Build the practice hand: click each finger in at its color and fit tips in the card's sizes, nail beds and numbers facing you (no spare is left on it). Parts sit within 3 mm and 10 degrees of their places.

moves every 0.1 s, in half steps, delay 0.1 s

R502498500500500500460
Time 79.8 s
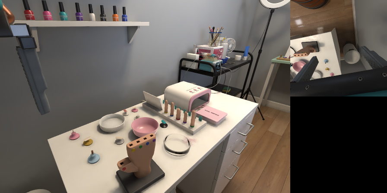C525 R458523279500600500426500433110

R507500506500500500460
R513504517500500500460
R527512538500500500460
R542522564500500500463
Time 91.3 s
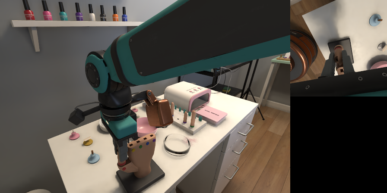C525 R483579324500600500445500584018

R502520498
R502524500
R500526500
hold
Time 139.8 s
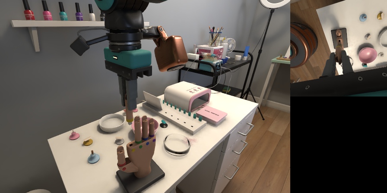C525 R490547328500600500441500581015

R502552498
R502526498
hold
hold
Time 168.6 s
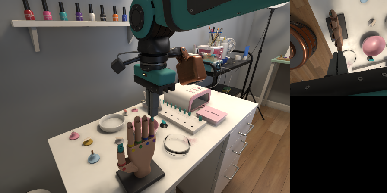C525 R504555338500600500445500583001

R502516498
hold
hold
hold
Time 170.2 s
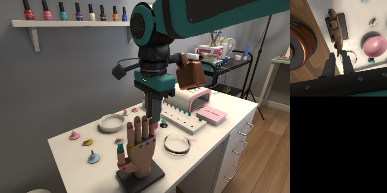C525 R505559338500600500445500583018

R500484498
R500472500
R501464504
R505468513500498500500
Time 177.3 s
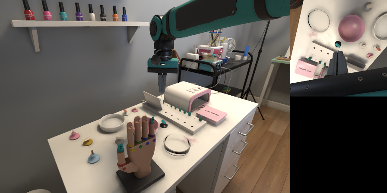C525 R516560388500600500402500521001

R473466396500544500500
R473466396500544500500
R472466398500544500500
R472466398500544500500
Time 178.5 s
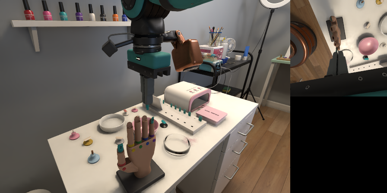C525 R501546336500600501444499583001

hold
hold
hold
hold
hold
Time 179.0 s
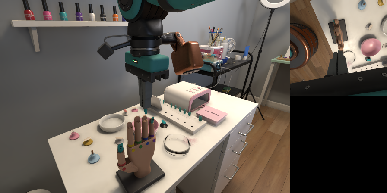C525 R500546334500600500445500583001

R502498500
R502500500
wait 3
R500504500
R498510500
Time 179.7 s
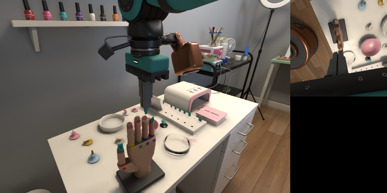C525 R500547334500600500445500583001

R498516500
R498520500
R500520500
R500520498
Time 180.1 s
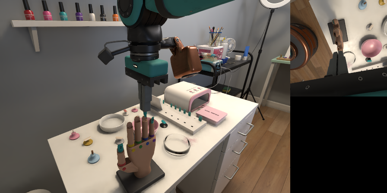C525 R499549334500600500445500583001

R502518498
R502514498
R502508500
R500502498
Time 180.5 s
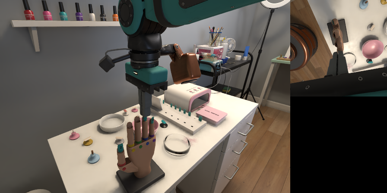C525 R500553334500600500445500583001

hold
hold
hold
hold
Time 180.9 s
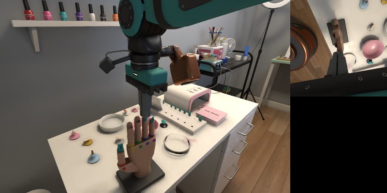C525 R499554334500600500445500583001

hold
hold
R500498498500500500517
hold
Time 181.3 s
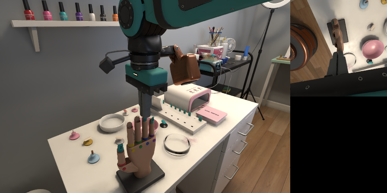C525 R499554334500600500445500583001

hold
hold
hold
hold
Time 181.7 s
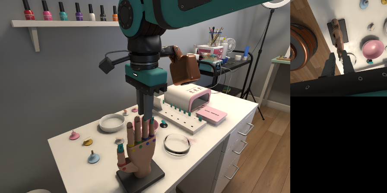C525 R499554334500600500445500583018

hold
R502486500
R502474500
R504464503
R506464509500498500500
R514476530500490500500
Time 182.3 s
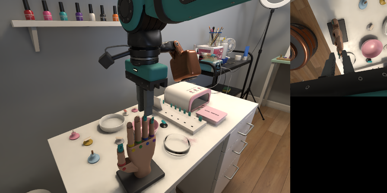C525 R499550335500600500445500583018

R523494554500478500500
R534514581500464500500
R543530599500452500500
R547538608500444500500
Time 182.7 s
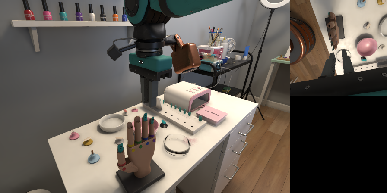C525 R503549343500600500435500576018

R549544608500442500500
R549546608500442500500
R549550608502442500500
R547552608502440500500
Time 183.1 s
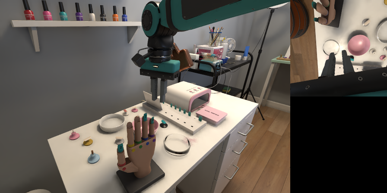C525 R511556362500600499413500550018

R547552606502440500500
R547552606502440500500
R547552606502442500500
R545554606502442500500
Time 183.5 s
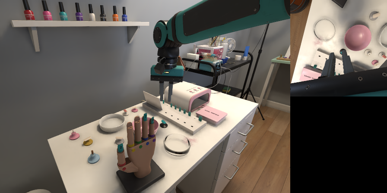C525 R520566382500600499401500515018

R546554604502442500500
R546554604502442500500
R545554606502442500500
R543554605502442498500
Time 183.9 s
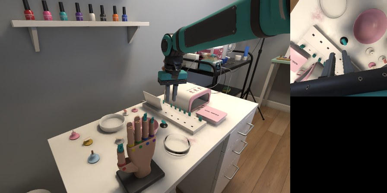C525 R528576401499600499402499479018

R544556603500442498500
R542552594500448500500
R539546586500456500500
R529534565502472500500
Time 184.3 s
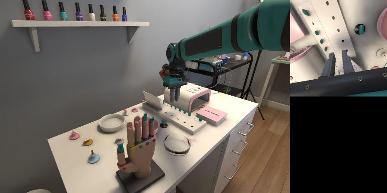C525 R536586420500600499416500446018

R520520543
R508508520502496500500
hold
R502498500
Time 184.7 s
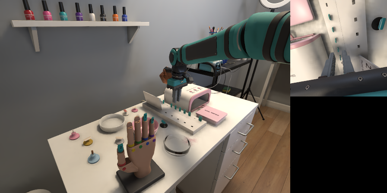C525 R541591429500600500423500436018

hold
hold
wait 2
R499496496
hold
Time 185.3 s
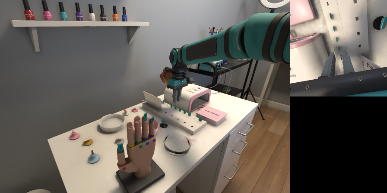C525 R541592429500600500423500436018

hold
R498496498
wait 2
R500504498
R500512498
R498524498
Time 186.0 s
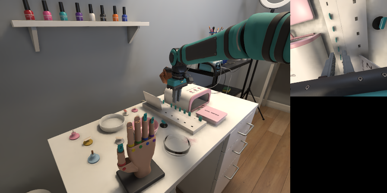C525 R541592429500600500423500436018

R498532498
R498530498
R500524498
hold
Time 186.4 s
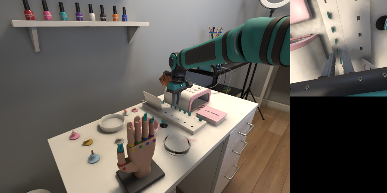C525 R540597429500600500423500436018

hold
hold
R498498498500500500482
hold
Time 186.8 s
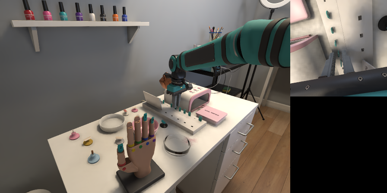C525 R540599429500600500423500436018

hold
hold
R500496498
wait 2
R500478498
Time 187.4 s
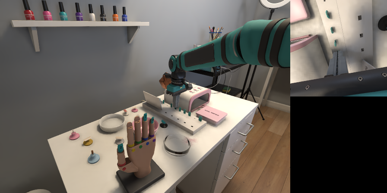C525 R540599429500600500423500436001

R499458496
R494434489500506500500
R486422477500516500500
R474416460502528500500
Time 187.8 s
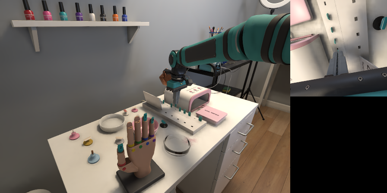C525 R540592428500600499422500437001

R463418443500536500500
R454424429500542500500
R449430422500544500500
R445436419500544500500
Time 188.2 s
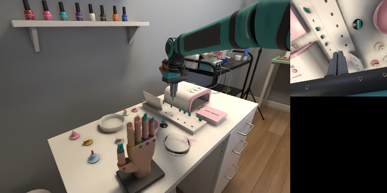C525 R533578419500600500410500456001

R446442417500544500500
R446444415500544500500
R444444415500544500500
R442444414500544500500
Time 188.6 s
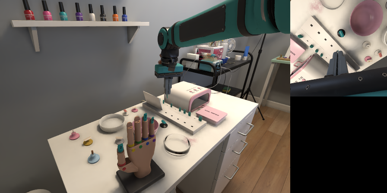C525 R523568404500600500402500483001

R444444415500544500500
R444446415498544500500
R444446415498544500500
R444446415500544500500
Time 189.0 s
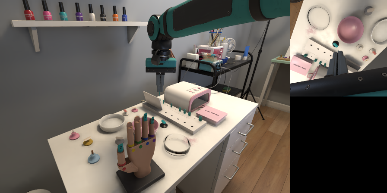C525 R513559390500600500401500510001

R447448411500544500500
R449448410500544500500
R450452408500544500500
R450454406500544502500
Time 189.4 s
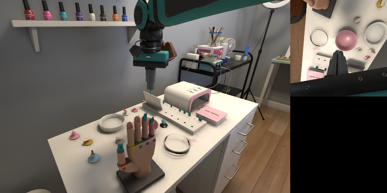C525 R503550374500600500407500537001

R455456403500544502500
R460460400498544500500
R464466397498544500500
R473476394500544500500
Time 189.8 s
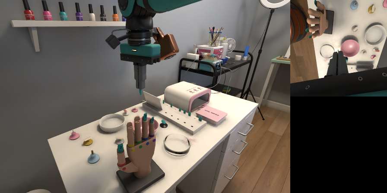C525 R495543357500600500421500561001

R484486390500542500500
R499500396500538502500
R512514404498534502500
R519520430498522500500
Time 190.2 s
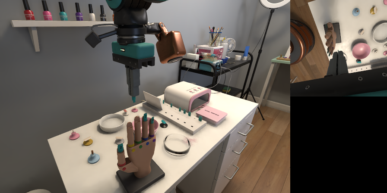C525 R492542339500600501439499579001

R518518453
R511510478500502500500
hold
R503498496
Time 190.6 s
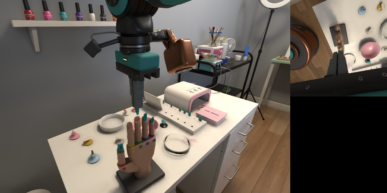C525 R495545331500600500445500583001

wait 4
R502498500
hold
hold
hold
R502504500
R502510502
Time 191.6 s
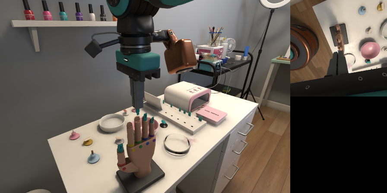C525 R495545331500600500444500583001

R500518502
R500520500
R500522498
R502520498
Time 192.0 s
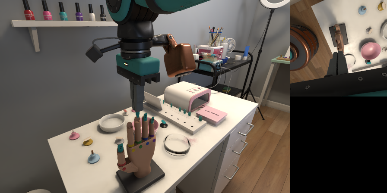C525 R495548331500600500444500583001

R502518500
R502514500
R500510498
hold
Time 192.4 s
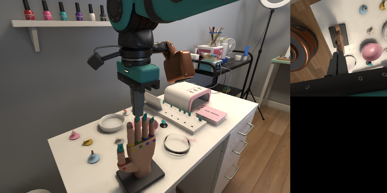C525 R495551332500600500444500583001

hold
hold
R502500498500500500517
hold
hold
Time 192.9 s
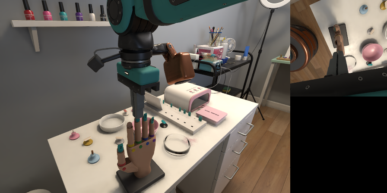C525 R495552331500600500445500583007

hold
hold
hold
hold
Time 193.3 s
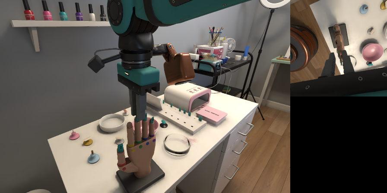C525 R495552331500600500445500583018

hold
R500484500
R500470500
R503464507
R507466516500498500500
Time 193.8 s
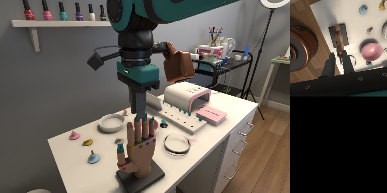C525 R495550332500600500445500583018

R512480541500488500500
R519496567500478500500
R524510591500466500500
R529518606500460500500
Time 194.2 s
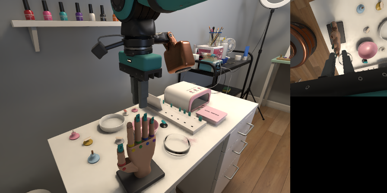C525 R496546338500600500440500580018

R532522611500454500500
R532524613500454500500
R532526613502452500500
R532528613502454500500
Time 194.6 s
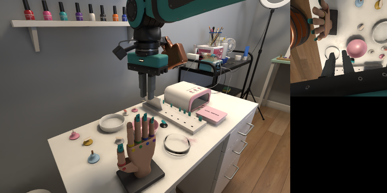C525 R502551357500600499421500561018

R532530611502454500500
R530530610502454500500
R530530610502452500500
R530530610502452500500
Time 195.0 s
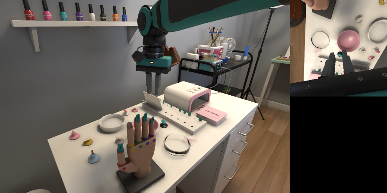C525 R507556378500600499406500535018

R530532610502454500500
R530532610502454500500
R528534610500454500500
R529536608500452500500
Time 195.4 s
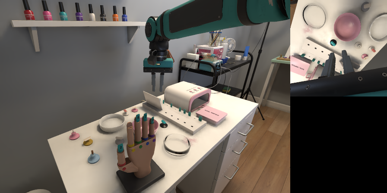C525 R513562398500600500400500507018

R529538608502454500500
R529540606502454500500
R529542606502454500500
R529546604502452498500
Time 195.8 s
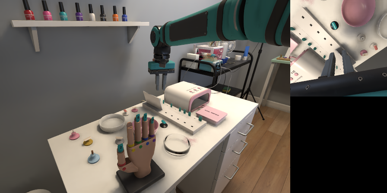C525 R518569417499600499403499478018

R528552602502452500500
R527558598502454500500
R523566586500458500500
R518570571500464500500
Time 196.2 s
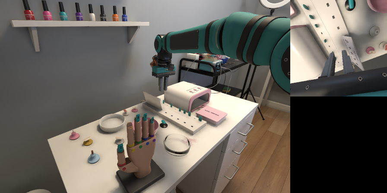C525 R523579436500600500413500450018

R513560546500476500500
R507544524502488500500
R503522507
R500508500
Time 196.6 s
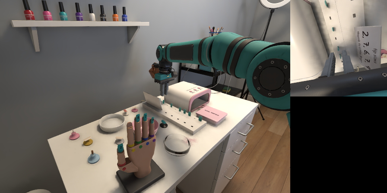C525 R526590446500600499423499436018

hold
hold
hold
hold
